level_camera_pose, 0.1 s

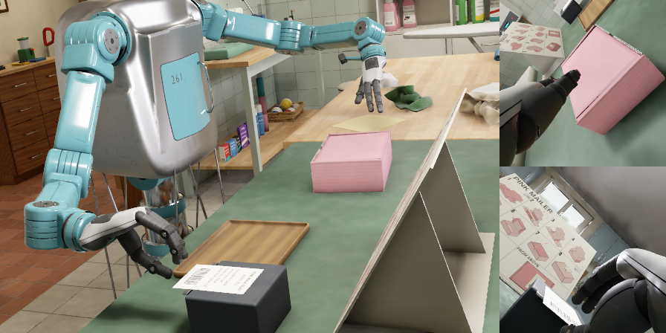R -172 407 897, 67 69 -29, 63 -73 -28, 26, tips 15 26 125, 21 67 125, 4 68 125. L 287 393 1656, 14 99 -8, 20 5 98, 29, tips 56 -104 75, 27 -143 97, 4 -154 102. Base. Camera 501, -4 29 96, 99 13 0
R457602474567569471563427472026t500500500i500500500m500500500 L572598664514599492520505598029t500500500i500500500m500500500 B500500500

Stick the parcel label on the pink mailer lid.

R462605472570565469559424474026m500499500 L572598664514599492520505598030t499500500i500500501m500501501
